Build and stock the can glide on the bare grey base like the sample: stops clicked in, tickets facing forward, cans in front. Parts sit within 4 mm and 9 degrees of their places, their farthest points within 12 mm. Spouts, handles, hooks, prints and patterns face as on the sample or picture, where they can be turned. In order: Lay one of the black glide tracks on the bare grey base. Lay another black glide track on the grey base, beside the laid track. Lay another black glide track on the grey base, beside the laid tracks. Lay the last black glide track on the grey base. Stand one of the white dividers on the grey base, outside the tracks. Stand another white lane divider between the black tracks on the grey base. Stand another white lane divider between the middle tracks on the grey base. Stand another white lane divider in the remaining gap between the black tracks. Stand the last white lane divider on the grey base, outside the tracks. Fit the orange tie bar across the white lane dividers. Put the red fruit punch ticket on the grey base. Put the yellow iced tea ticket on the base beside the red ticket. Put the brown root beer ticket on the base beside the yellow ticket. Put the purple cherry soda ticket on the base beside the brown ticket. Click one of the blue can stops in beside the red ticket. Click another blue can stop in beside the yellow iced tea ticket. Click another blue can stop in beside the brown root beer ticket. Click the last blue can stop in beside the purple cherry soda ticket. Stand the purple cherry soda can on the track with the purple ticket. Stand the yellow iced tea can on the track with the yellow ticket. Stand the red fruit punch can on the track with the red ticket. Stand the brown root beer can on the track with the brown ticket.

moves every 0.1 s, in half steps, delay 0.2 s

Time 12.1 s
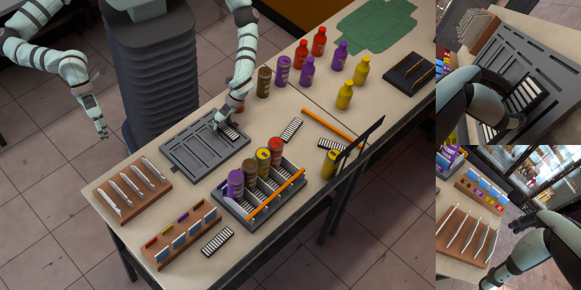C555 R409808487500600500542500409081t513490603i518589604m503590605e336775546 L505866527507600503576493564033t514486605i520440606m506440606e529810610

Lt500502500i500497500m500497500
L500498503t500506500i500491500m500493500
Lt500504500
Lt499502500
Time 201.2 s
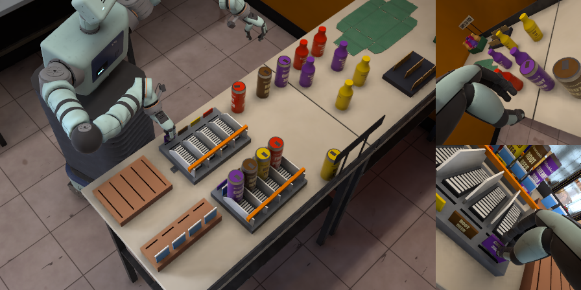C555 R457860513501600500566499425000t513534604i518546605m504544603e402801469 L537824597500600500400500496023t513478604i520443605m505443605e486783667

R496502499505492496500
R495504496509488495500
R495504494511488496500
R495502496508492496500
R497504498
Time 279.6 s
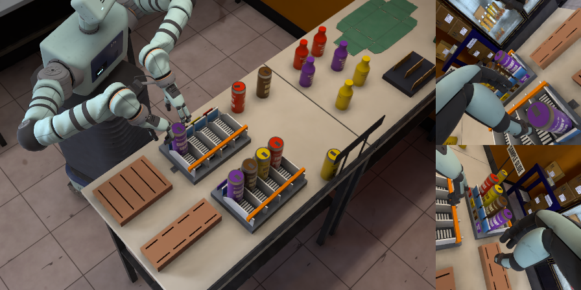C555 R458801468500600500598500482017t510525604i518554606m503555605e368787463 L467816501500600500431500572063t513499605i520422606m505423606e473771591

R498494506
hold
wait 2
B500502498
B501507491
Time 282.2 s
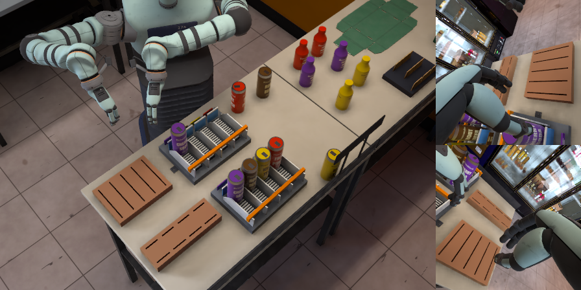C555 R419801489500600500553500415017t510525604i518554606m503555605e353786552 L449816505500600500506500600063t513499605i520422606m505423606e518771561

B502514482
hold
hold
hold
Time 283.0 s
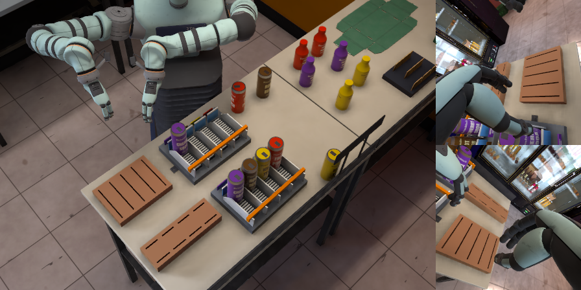C555 R415801494500600500545500411017t510525604i518554606m503555605e356786562 L446816506500600500515500599063t513499605i520422606m505423606e521771556

hold
hold
L517498501500494500500t500503500i500498500m500497500
L538500496500488503500
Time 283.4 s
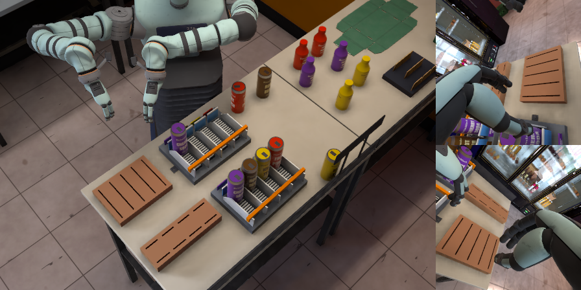C555 R415801494500600500545500411017t510525604i518554606m503555605e356786561 L447816506500600500515500599063t513499605i520422606m505423606e521771556

L565500492501478506500
L585502487501470506500
L595502485499466504500
L598502484499466504500
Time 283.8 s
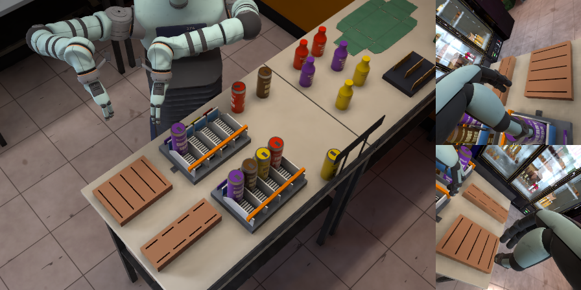C555 R415801494500600500545500411017t510525604i518554606m503555605e356786561 L454816505498600500505500600068t513502605i520421606m505421606e527769557

L599502486500466507500
L598504487498464506500
L599504486499464504500
L599502486499466504500
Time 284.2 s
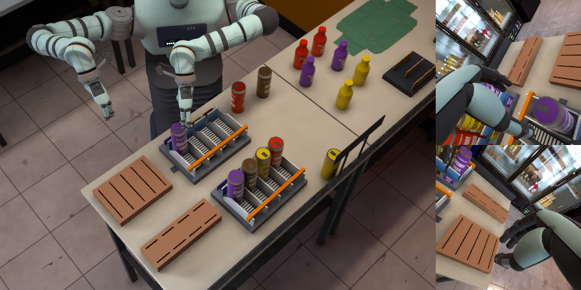C555 R415801494500600500545500411017t510525604i518554606m503555605e356786562 L475818501493600499479500598068t513502605i520421606m505421606e541768560

L599502486498466506500
L598504484496464505500
L598504484498464503500
L598504487498466503500
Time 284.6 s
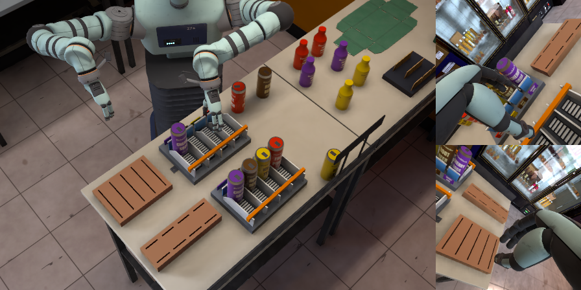C555 R415801494500600500545500411017t510525604i518554606m503555605e356786562 L497819497489599495454500589068t513502605i520421606m505421606e553768564

L598504487495466504500
L597504486495464504500
L597502486495464504500
L597502486495464504500
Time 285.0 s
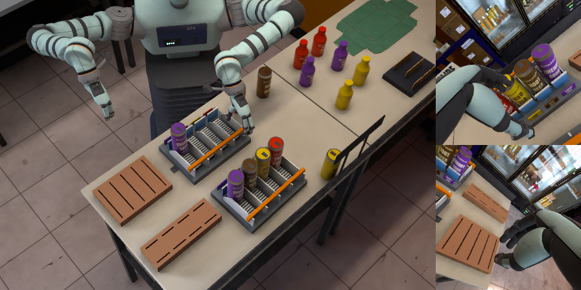C555 R415801494500600500545500411017t510525604i518554606m503555605e356786562 L519820493488599489432500573068t513502605i520421606m505421606e562769568

L597504486496466502500
L597504486494466501500
L598504484493464502500
L597502486493464502500
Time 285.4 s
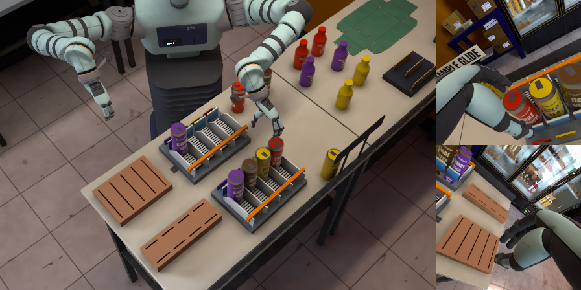C555 R415801494500600500545500411017t510525604i518554606m503555605e356786562 L540822489488598482415499552068t513502605i520421606m505421606e568771571

L595504488494466501500e504510495
L597504486493466500500
L595502485493464500500
L594506486493464500500
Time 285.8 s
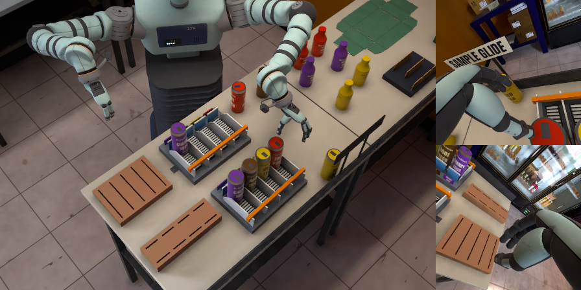C555 R415801494500600500545500411017t510525604i518554606m503555605e356786562 L562823485492597476404499527068t513502605i520421606m505420606e571774572

L594514486493466500500
L588522487494466498500
L571534489494468498500
L552544492494472498500
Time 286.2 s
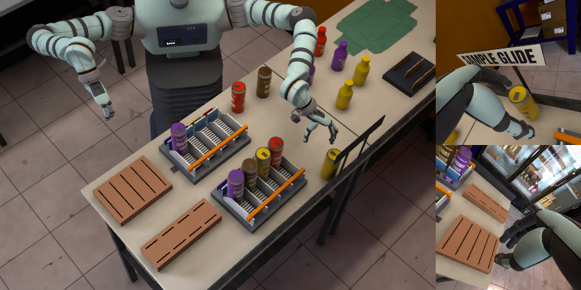C555 R415801494500600500545500411017t510525604i518554606m503555605e356786562 L583826481499595470400499501068t513502605i520421606m505420606e572779569

L528542496495482496500
L509530502497490498500
L500514503
hold
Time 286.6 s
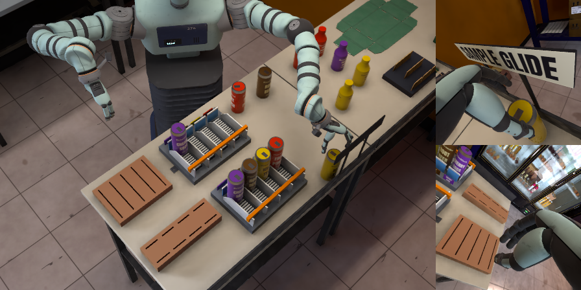C555 R416801493500600500545500411017t510525604i518554606m503555605e356786562 L596835478507594467402500480068t513502605i520421606m505420606e570786564

hold
hold
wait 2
L496496505
hold
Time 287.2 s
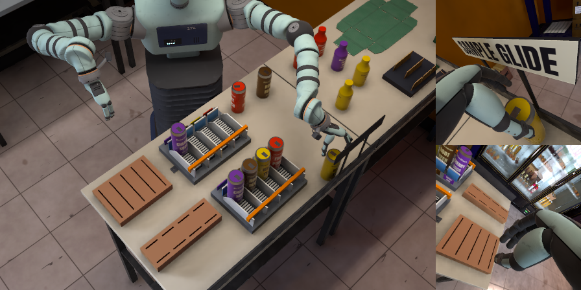C555 R415801494500600500545500411017t510525604i518554606m503555605e356786562 L596837478508594467402500479068t513502605i520421606m505420606e570787563

hold
hold
L496510502
L495522504500502500500
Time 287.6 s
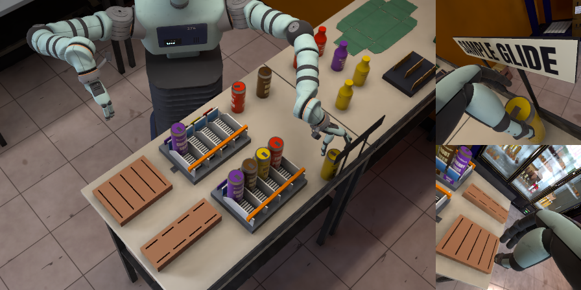C555 R415801494500600500545500411017t510525604i518554606m503555605e356786562 L596837478508594467402500479068t513502605i520421606m505420606e570786563

L496530505
L498532503
L499530504
L499524504
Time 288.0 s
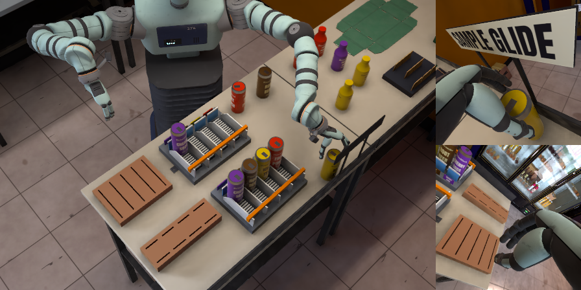C555 R415801494500600500545500411017t510525604i518554606m503555605e356786562 L595843478507594467402500479068t513502605i520421606m505420606e570788563

L500512503
hold
hold
hold
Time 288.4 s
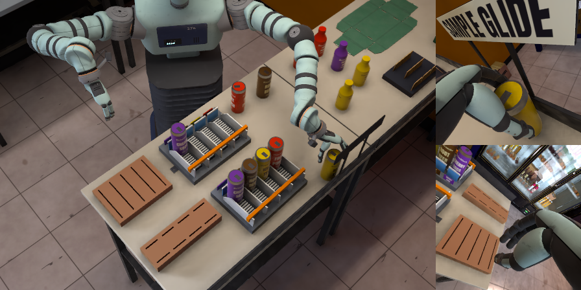C555 R415801494500600500545500411017t510525604i518554606m503555605e356786562 L595847478507594467402500479068t513502605i520421606m505420606e571790562

Lt500497500i500503500m500504500
hold
Lt500497500m500505500
Lt500497500i500503500m500505500
Lm500505500
Lt500497500i500503500m500500499
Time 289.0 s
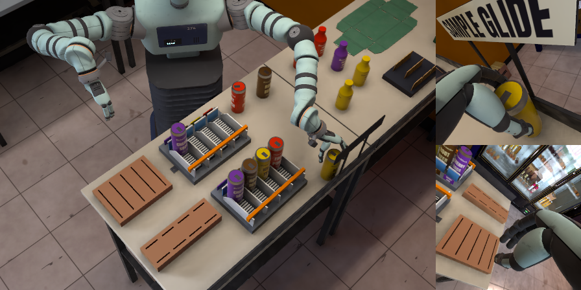C555 R415801494500600500545500411017t510525604i518554606m503555605e356786562 L595847478507594467402500479062t513499605i520423606m505425606e571790562

Li500503500m500498500
Lt499497500
Li500503499
Lt500497500i500503500
Lt500497500i500498500
Li500498500
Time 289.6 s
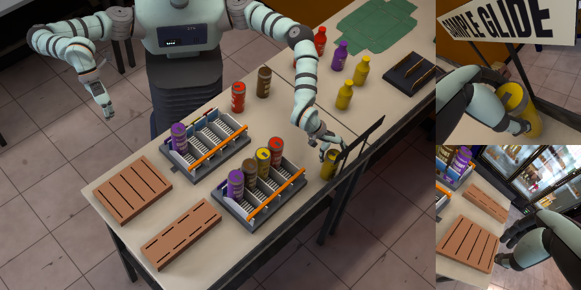C555 R415801494500600500545500411017t510525604i518554606m503555605e356786562 L595847478507594467402500479055t513495605i520428606m505425606e571790562

Lt500497500
Lt500497500
hold
Lt500497500
Lt500497500
hold
Lt500497500
Lt500497500
Lt500501500
Lt500496499i500503500m500503499
Lt500490498i500506500m500506499
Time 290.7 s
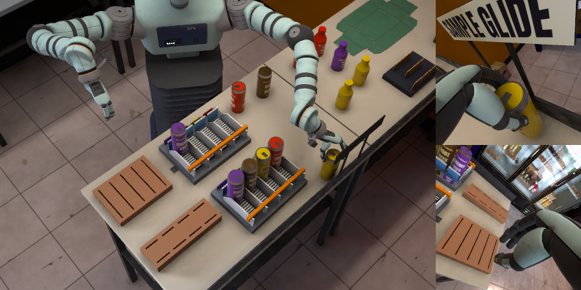C555 R415801494500600500545500411017t510525604i518554606m503555605e356786562 L595847478507594467402500479048t513487605i520427605m505425606e571790562

Lt501482496i499510499m500510498
Lm500509499
Lt501482496i499511499m500510499
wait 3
L499480504
L499458504e492484497
L499426504e486472499
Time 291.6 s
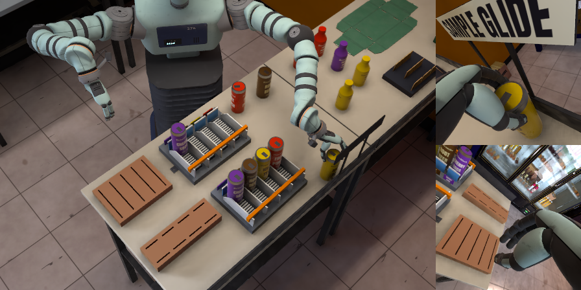C555 R415801494500600500545500411017t510525604i518554606m503555605e356786562 L595847478507594467402500479043t513485604i520429605m505428605e571790562

L496398505
L496386505
L499388504
L499388504
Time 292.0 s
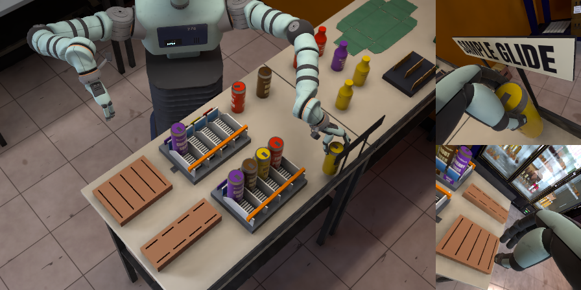C555 R416801493500600501545500411017t510525604i518554606m503555605e356786562 L595834478507594467402500479043t512485604i520430605m505428605e569784564

L498390503t503481496
L498402503500502500500
L495416506500506500500
L486436512498518499500
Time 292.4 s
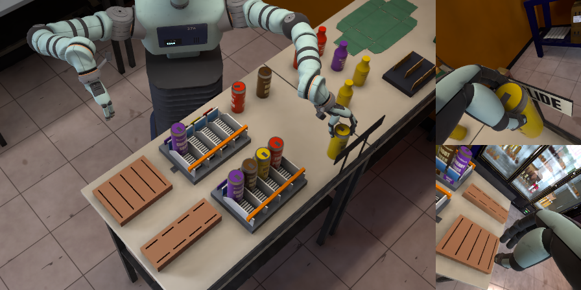C555 R416801493500600500545500411017t510525604i518554606m503555605e356786562 L595810478507594467402500480043t512485604i520430605m505428605e564778564

L475458516498530499500
L467476520498536499500
L460488522500538500500e534480544
L456494521500538500500
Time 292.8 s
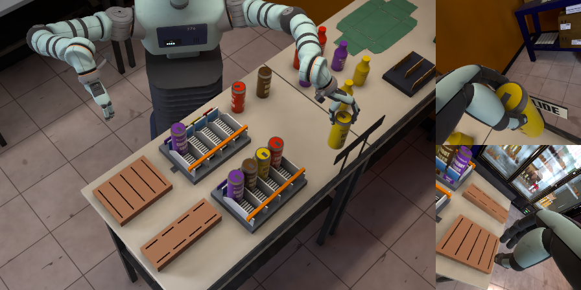C555 R415801493500600501545500411017t510525604i518554606m503555605e356786562 L592797479502594466400500493043t513485604i520430605m505428605e565773567

L453498522500536500500
L456500521502536501500
L456500521500538503500
L457500523499538502500
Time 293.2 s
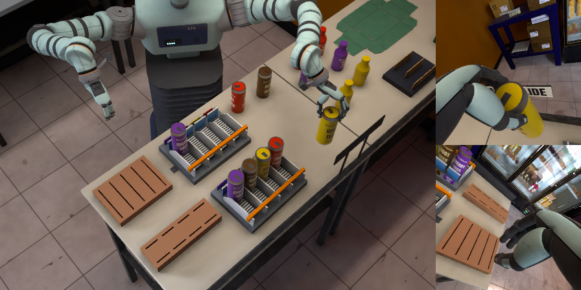C555 R416801494500600500545500411017t510525604i518554606m503555605e356786562 L584796483495594466402501518043t513485604i520430605m505428605e573770577

L457500523500536500500
L456500521502536501500
L457500520502536501500
L457500520500536500500
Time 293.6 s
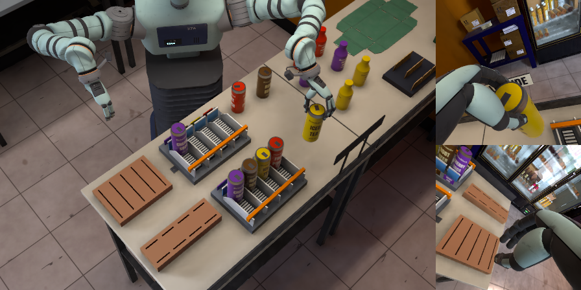C555 R416801494500600501545500411017t510525604i518554606m503555605e356786562 L573797488484594470412501548043t513485604i520430605m505428605e579771584

L456500521499538502500
L456500521500538503500
L457502520502536501500
L457500520500536500500
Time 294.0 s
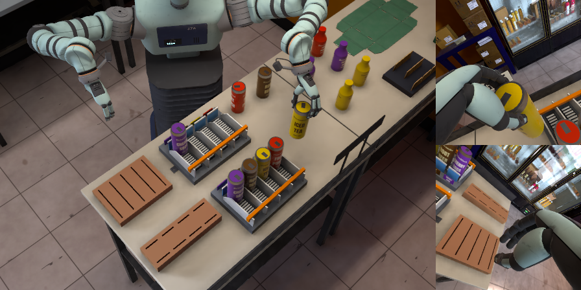C555 R416801493500600501545500411017t510525604i518554606m503555605e356786562 L563799492476594475429501571043t513485604i520430605m505428605e584774589

L455500519500536500500
L457500520500536500500
L456500521499536502500
L454500520499538502500
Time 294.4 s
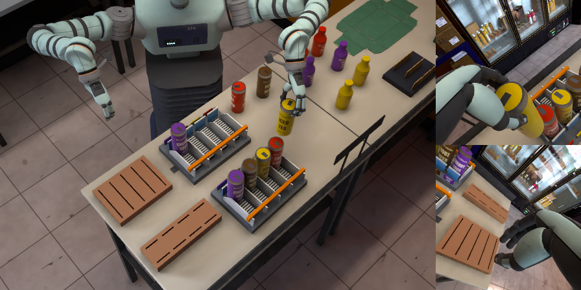C555 R416801493500600501545500411017t510525604i518554606m503555605e356786562 L554800495471594483449500586043t513485604i520430605m505428605e586776591

L455500519502538501500e499504494
L457500520502536501500e496500492
L457498520500536500500
L455500519500536500500
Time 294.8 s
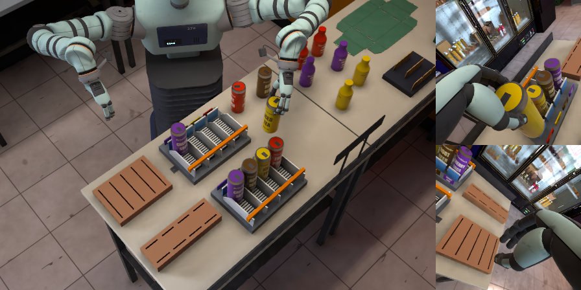C555 R416801494500600500545500411017t510525604i518554606m503555605e356786562 L543802500467594493478500598043t513485604i520430605m505428605e587777591

L455500519500536500500
L455500519500536500500
L454500520499538502500
L454500520499538502500
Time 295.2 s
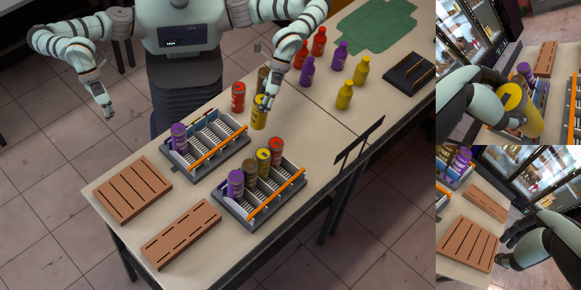C555 R416801494500600500545500411017t510525604i518554606m503555605e356787562 L533803504466594502506500600043t513485604i520430605m505428605e587778589

L455500519500536500500
L455500519502536501500
L455500519502536501500
L455500519500536500500
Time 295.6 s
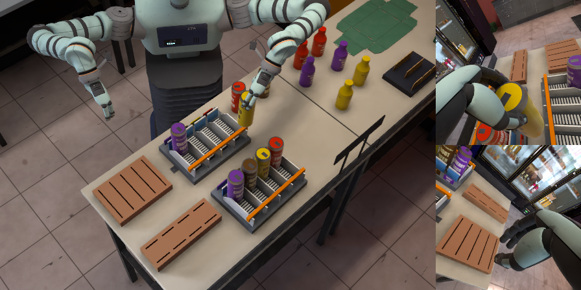C555 R416801494500600500545500411017t510525604i518554606m503555605e356787562 L523804508468594511534500594043t513485604i520430605m505428605e585780585

L454500520500536500500
L454500520500536500500e477502467
L454500520500536500500e477504467
L454500520500536500500e477508467
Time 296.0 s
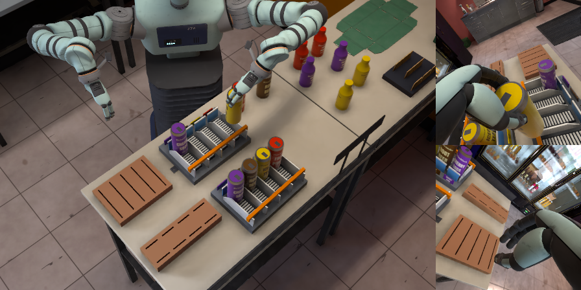C555 R415801493500600500545500411017t510525604i518554606m503555605e356787562 L513805512473594520559499581043t513485604i520430605m505428605e582782579

L454502520499536502500
L455504519500536500500e472522458
L455504519502536501500e471536452
L457508520502538501500e468540450
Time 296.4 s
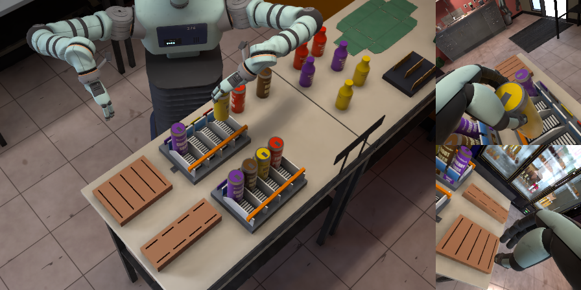C555 R415801494500600500545500411017t510525604i518554606m503555605e356786562 L504807516479594526577499564043t513485604i520430605m505428605e577783572

L460512520500538500500e464540455
L465524516500536500500e466542459
L475532513500532500500e470544464
L487546507500520500500e484552475
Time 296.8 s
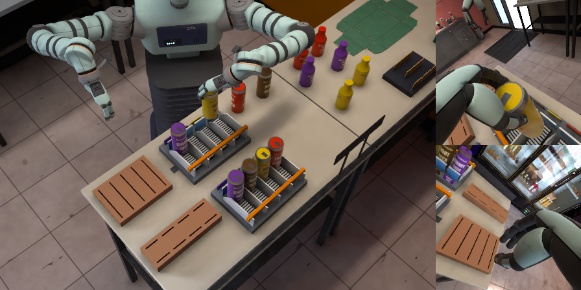C555 R415801493500600501545501411017t510525604i518554606m503555605e356786562 L494810520488594532593499536043t513485604i520430605m505428605e571790562

L498552503499508502500e499546489
L502548504e505534496
L502532504500500500500
L500514503
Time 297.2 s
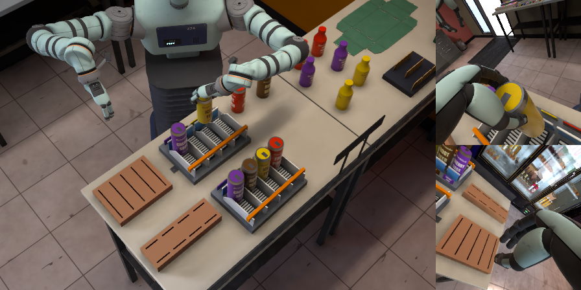C555 R415801493500600501545500411017t510525604i518554606m503555605e356786562 L490821521493594534598500520043t513485604i520430605m505428605e568800558

L500500503
hold
hold
hold
